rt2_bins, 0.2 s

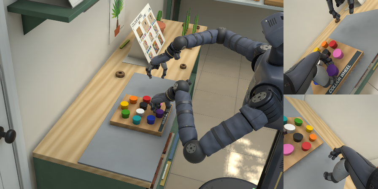R 593 -174 130, 0 0 -100, 97 25 0, 50, tips 15 14 124, 23 79 125, 6 79 125, -10 40 66, -21 39 60. L 516 42 60, 1 0 -100, -93 36 -1, 38, tips 14 -19 124, 24 -72 126, 5 -72 125, -10 -43 56, -22 -42 51. Base. Camera 277 1461 1111, 19 -81 -55, -96 -27 7

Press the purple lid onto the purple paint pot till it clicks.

0 128 128 128 128 128 128 122 128 128 128 128 128 128 128 128 128 128 128 128 128 128 128 128 128 130 128 128 128 141 128 130 128 128 125 128 128 126 128 128 128 128 128 128 128 128 128 128
